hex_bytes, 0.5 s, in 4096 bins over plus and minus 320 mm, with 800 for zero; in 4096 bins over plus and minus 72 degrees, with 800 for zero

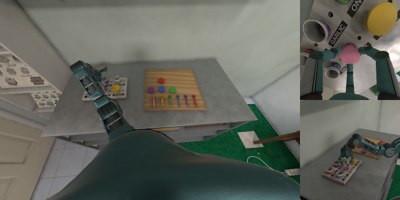R -357 564 467, 1 100 1, 21 1 -98, 50, tips 0 -34 152, 29 17 152, -29 17 152. Base. Camera 639, 0 84 54, 100 0 0

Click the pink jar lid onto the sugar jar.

8007FE867800800800C3E8008008008008008008037FD7F9800800800
